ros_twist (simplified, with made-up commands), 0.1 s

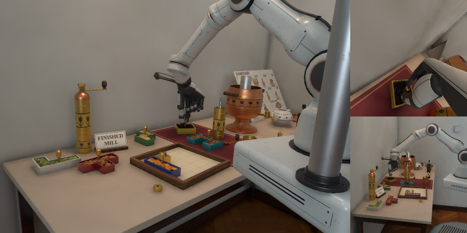R 784 39 61, 0 0 -100, 64 -77 0, 10, tips 22 43 177, 22 87 179, 9 62 106, -14 57 94, -30 56 85. Camera -393 597 407, 89 -38 -25, -38 -92 4

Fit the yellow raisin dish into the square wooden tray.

twist: {linear: {x: 0.000, y: 0.000, z: 0.000}, angular: {x: 0.00, y: 0.00, z: 0.00}}
gripper: {position: 0.003}
thumb: {thumb_x: 0.000, thumb_y: 0.017, thumb_z: 0.000}
index: {index_x: 0.000, index_y: 0.000, index_z: 0.000}
middle: {middle_x: 0.000, middle_y: 0.000, middle_z: 0.000}
ring: {ring_x: 0.000, ring_y: 0.000, ring_z: 0.000}
little: {little_x: 0.000, little_y: 0.000, little_z: 0.000}
